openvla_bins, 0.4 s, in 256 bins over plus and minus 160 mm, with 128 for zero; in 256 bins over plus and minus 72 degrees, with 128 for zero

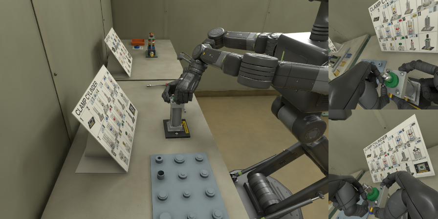R 53 -46 964, 7 78 -62, -100 3 -8, 52, tips 16 13 124, 24 79 126, 7 79 125, -10 43 56, -22 42 51. L 79 -26 926, -2 85 53, 63 -40 66, 2, tips 18 -35 106, 19 -59 107, 7 -43 70, -9 -40 62, -21 -40 55. Base. Camera 614, 2 -85 -53

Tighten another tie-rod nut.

128 128 128 128 128 128 98 128 128 128 128 128 128 128 128 128 128 128 128 128 128 128 128 127 128 129 95 108 7 128 128 128 128 128 128 128 128 128 128 128 128 128 128 128 128 128 128
